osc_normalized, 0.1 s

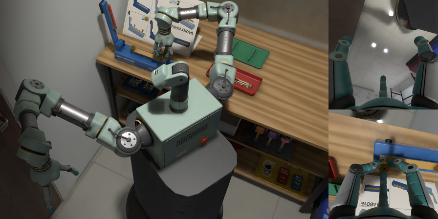R 473 -248 902, 0 0 -100, 99 15 0, 20, tips 0 -15 146, 16 10 145, -18 11 146. L 47 503 1051, 0 0 -100, 0 -100 0, 142, tips 0 82 147, 71 -41 147, -71 -41 147. Camera -587 496 2187, 49 -34 -80, -57 -82 1

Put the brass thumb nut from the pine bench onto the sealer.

[0.000, 0.000, -0.019, 0.000, 0.000, 0.000, 0.92, 0.000, 0.000, 0.000, 0.000, 0.000, 0.000, 0.000, 0.000, 0.000, 0.000, 0.000, 0.000, 0.000, 0.000, 0.000, -1.00, 0.000, 0.000, 0.000, 0.000, 0.000, 0.000, 0.000, 0.000, 0.000]
